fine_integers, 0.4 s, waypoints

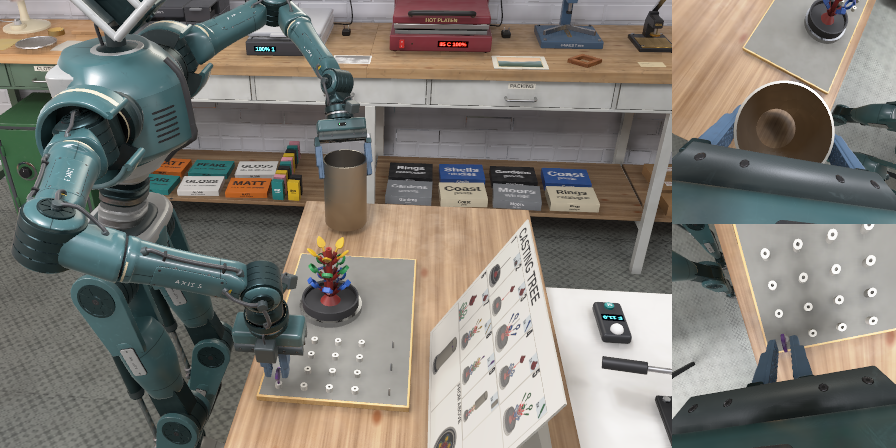R 402 -412 56, 0 20 -98, 100 1 0, 18. L 455 147 148, 14 -54 -83, -96 -26 1, 99. Base. Camera 631 -1253 866, -12 85 -52, 99 13 -2
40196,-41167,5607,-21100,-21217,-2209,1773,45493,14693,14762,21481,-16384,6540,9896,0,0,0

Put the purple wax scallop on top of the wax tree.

40194,-41181,5016,-21105,-21231,-2234,1773,45450,14717,15069,21473,-16384,6574,8600,-9,-21,-3
